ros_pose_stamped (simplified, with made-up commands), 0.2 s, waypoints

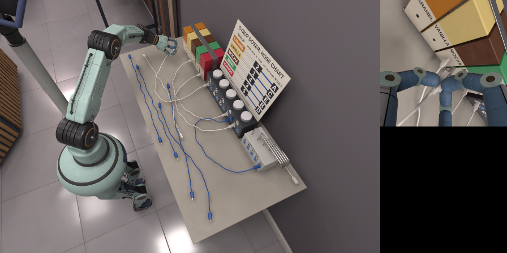R 601 472 149, 75 -4 -66, 27 -89 37, 7, tips 0 -15 133, 5 2 127, -11 10 134. Base. Camera 246 -564 1086, 20 45 -87, 91 -40 -1
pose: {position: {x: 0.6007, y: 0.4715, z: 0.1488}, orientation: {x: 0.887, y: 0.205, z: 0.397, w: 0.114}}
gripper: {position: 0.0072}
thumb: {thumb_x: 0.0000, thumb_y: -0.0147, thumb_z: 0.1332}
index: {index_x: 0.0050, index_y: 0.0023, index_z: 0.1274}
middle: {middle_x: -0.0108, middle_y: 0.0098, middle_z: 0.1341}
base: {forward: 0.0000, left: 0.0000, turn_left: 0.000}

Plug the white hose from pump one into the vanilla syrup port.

pose: {position: {x: 0.6491, y: 0.5017, z: 0.0728}, orientation: {x: 0.878, y: 0.220, z: 0.410, w: 0.108}}
gripper: {position: 0.0000}
thumb: {thumb_x: 0.0000, thumb_y: -0.0033, thumb_z: 0.1241}
index: {index_x: 0.0049, index_y: 0.0023, index_z: 0.1306}
middle: {middle_x: 0.0006, middle_y: -0.0043, middle_z: 0.1206}
base: {forward: -0.0003, left: 0.0000, turn_left: 0.000}
